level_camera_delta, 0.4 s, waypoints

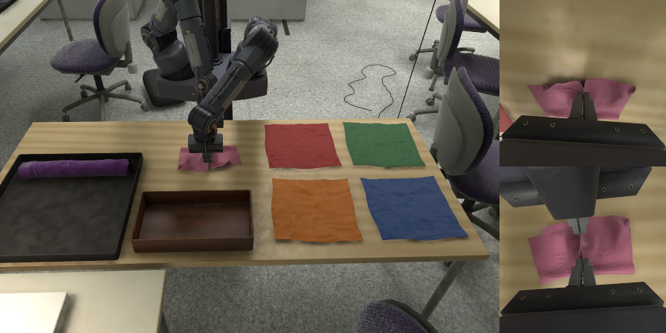R -138 892 1098, 1 94 -34, -100 0 -4, 2. L -135 893 1026, -1 96 29, -100 0 -4, 2. Base. Camera 927, 1 67 74, 100 -1 0

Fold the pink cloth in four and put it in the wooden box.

R500516512489500500501 L500518513500500500499 B500500500
